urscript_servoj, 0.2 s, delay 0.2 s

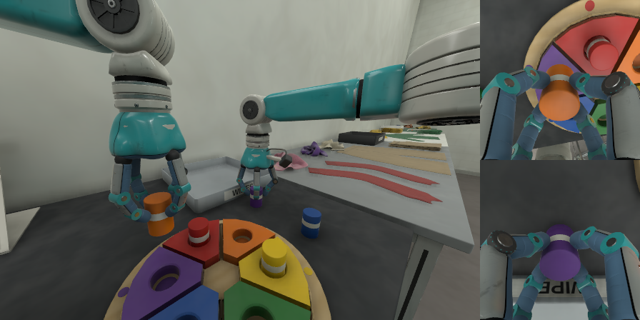R joints 81 20 -70 54 80 -86 -31, 567 -78 41, 0 0 -100, 16 99 -1, 30, tips 0 -22 122, 22 0 122, 0 22 122, -22 0 122. L joints 95 43 -84 113 -83 79 61, 380 95 121, -1 1 -100, 89 -46 -1, 29, tips 0 21 123, 22 0 123, 0 -22 123, -21 0 122. Torso joints 403. Base. Camera 171 -6 243, 96 -6 -27, -7 -100 0
servoj([1.4110, 0.3408, -1.2166, 0.9456, 1.4002, -1.5047, -0.5480]) # right
rq_move(195) # right
set_thumb([0.000, -0.022, 0.122]) # right
set_index([0.022, 0.000, 0.122]) # right
set_middle([0.000, 0.022, 0.122]) # right
set_ring([-0.022, 0.000, 0.122]) # right
servoj([1.6663, 0.7584, -1.4744, 1.9782, -1.4569, 1.3736, 1.0586]) # left
rq_move(196) # left
set_thumb([0.000, 0.021, 0.123]) # left
set_index([0.022, 0.000, 0.123]) # left
set_middle([0.000, -0.022, 0.123]) # left
set_ring([-0.021, 0.000, 0.122]) # left
set_torso([0.403])
set_base([0.000, 0.000, 0.0000])

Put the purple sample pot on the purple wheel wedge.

servoj([1.4109, 0.3413, -1.2163, 0.9466, 1.4004, -1.5049, -0.5476]) # right
rq_move(226) # right
set_thumb([0.000, -0.017, 0.120]) # right
set_index([0.014, 0.000, 0.119]) # right
set_middle([0.000, 0.014, 0.119]) # right
set_ring([-0.015, 0.000, 0.119]) # right
servoj([1.7017, 0.5332, -1.4588, 1.7335, -1.4403, 1.3966, 1.0448]) # left
rq_move(226) # left
set_thumb([0.000, 0.015, 0.120]) # left
set_index([0.014, 0.000, 0.120]) # left
set_middle([0.000, -0.013, 0.119]) # left
set_ring([-0.015, 0.000, 0.120]) # left
set_base([0.000, 0.000, 0.0001])
